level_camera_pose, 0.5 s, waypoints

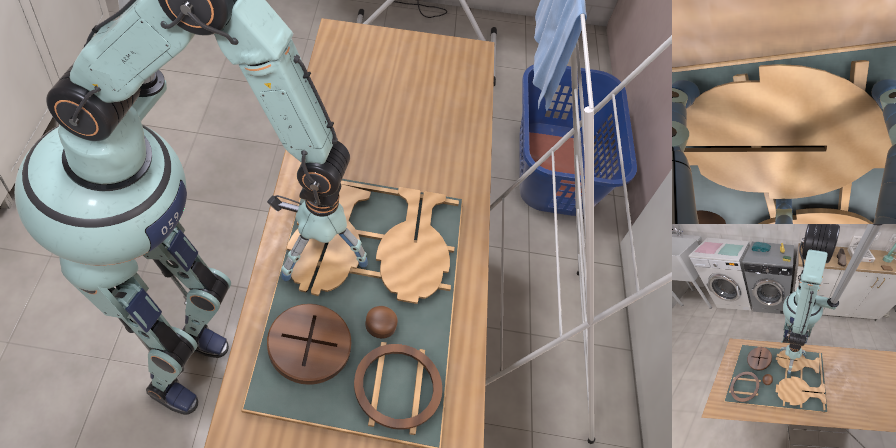R 20 1093 726, 0 100 0, 73 0 68, 142, tips 0 -86 144, 76 44 143, -76 44 143. Base. Camera 1977, 4 81 59, 100 -5 0
R505773431500600500573500568142t500500500i500500500m500500500 B500500500

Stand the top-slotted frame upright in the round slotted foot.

R505772431500600500573500568139t500514504i478488507m522487507
